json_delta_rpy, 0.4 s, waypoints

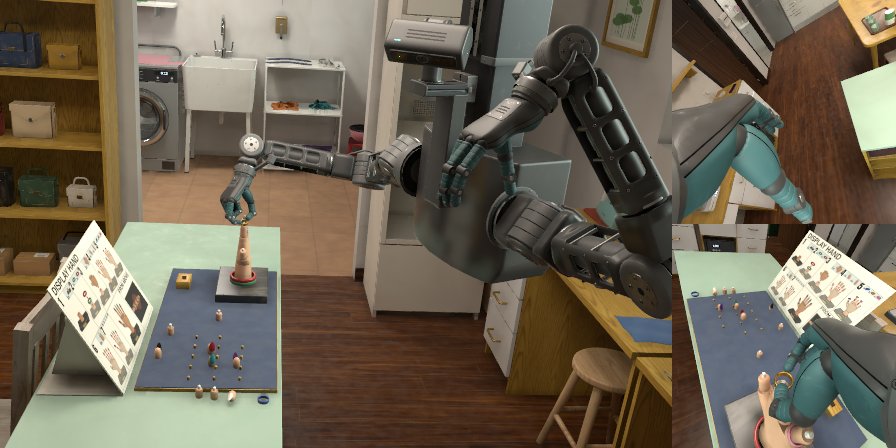R 314 -623 238, -19 24 -95, 93 36 -10, 10, tips 18 29 107, 18 63 108, 6 45 64, -10 42 57. L 338 408 672, 0 0 -100, -100 0 0, 96, tips 15 12 123, 21 -106 124, 4 -106 125, -13 -107 122. Base. Camera 980 1189 980, -44 -83 -35, -89 45 7

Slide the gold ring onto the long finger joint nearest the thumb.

{"right": {"position": {"x": -0.6, "y": -1.7, "z": -15.9}, "rotation": {"roll": -0.1, "pitch": -0.1, "yaw": -0.1}, "grip": 0.00, "thumb": {"thumb_x": 0.1, "thumb_y": 2.2, "thumb_z": -1.7}, "index": {"index_x": 0.6, "index_y": -4.8, "index_z": -2.1}, "middle": {"middle_x": 0.0, "middle_y": 0.1, "middle_z": 0.0}, "ring": {"ring_x": 0.0, "ring_y": -0.4, "ring_z": 0.3}}, "left": {"position": {"x": 0.1, "y": 0.1, "z": -0.1}}, "base": {"forward": 0.0, "left": -0.1, "turn_left": 0.0}}
